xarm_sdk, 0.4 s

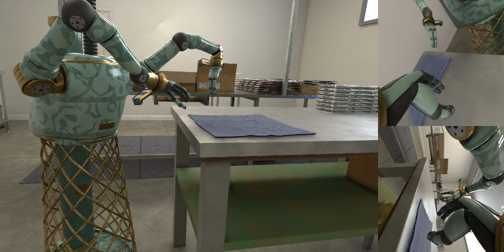R 310 192 868, 52 53 -67, -37 85 38, 38, tips 13 14 104, 18 65 106, 3 65 105. L 280 448 887, 0 14 -99, -43 89 13, 38, tips 13 -14 104, 18 -65 105, 4 -65 105. Camera 785 -483 969, -54 81 -22, 82 56 4
right.set_servo_cartesian([309.7, 191.5, 867.9, 150.7, 39.7, -175.8])
right.set_gripper_position(405)
right.move_thumb(12.7, 13.8, 104.5)
right.move_index(17.7, 64.8, 105.6)
right.move_middle(3.5, 64.8, 105.2)
left.set_servo_cartesian([279.9, 447.6, 887.5, 172.5, 3.5, -154.7])
left.set_gripper_position(403)
left.move_thumb(13.0, -14.0, 104.0)
left.move_index(17.6, -64.8, 105.0)
left.move_middle(3.6, -64.9, 104.9)

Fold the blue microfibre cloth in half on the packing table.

right.set_servo_cartesian([306.1, 224.9, 865.1, 160.8, 41.5, -158.5])
right.set_gripper_position(410)
right.move_thumb(12.9, 14.0, 104.6)
right.move_index(17.7, 65.0, 105.6)
right.move_middle(3.5, 64.6, 105.1)
left.set_servo_cartesian([379.6, 466.5, 880.0, 176.9, 16.9, -146.3])
left.set_gripper_position(406)
left.move_thumb(13.1, -13.6, 104.0)
left.move_index(17.6, -65.0, 105.0)
left.move_middle(3.6, -65.0, 104.9)
